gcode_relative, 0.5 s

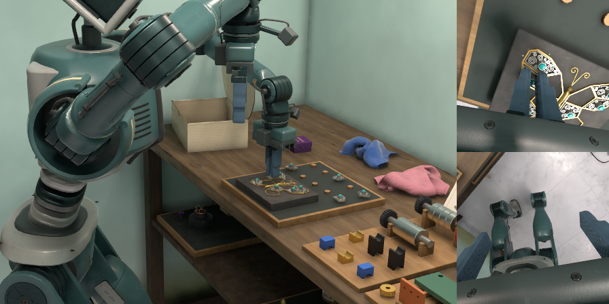R 322 -141 1171, 0 0 -100, 0 -100 0, 110. L 396 294 874, -1 0 -100, 66 -76 0, 8. Base. Camera 354 -1452 1567, -4 94 -35, 100 4 1

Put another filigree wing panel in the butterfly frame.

T2 G91 G1 X0.3 Y0.3 Z0.0 A0.0 B0.0 C0.0 S23.3
